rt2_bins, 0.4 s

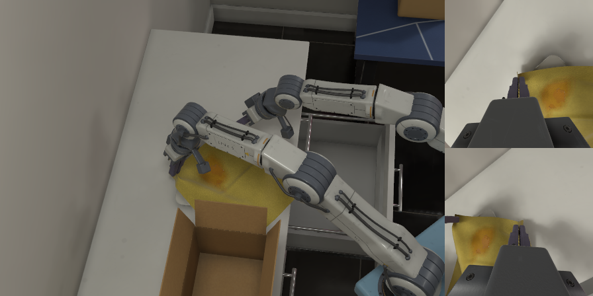R 861 244 513, 47 34 -82, 16 -94 -30, 2. L 848 446 513, 19 19 -96, 10 -98 -17, 2. Camera 33 790 1990, 46 -27 -85, -59 -81 -6

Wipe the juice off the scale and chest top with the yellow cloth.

0 139 107 128 138 128 115 254 151 108 128 138 111 113 255
